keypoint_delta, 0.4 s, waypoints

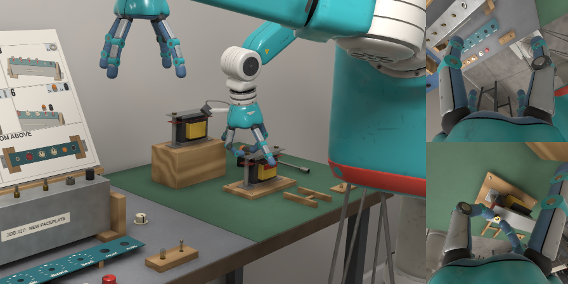R 91 381 1357, 12 98 13, 85 -17 51, 15, tips 0 -15 111, 96 0 108, 0 14 111, -96 0 109. L -108 134 971, 0 100 0, 49 0 87, 126, tips 0 73 123, 73 0 123, 0 -73 123, -73 0 123. Base. Camera 1324, 1 25 97, 100 -3 0

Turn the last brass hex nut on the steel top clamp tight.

R500500500527499478473500521t500500500i500500500m500500500r500500500 L500500500 B500500500
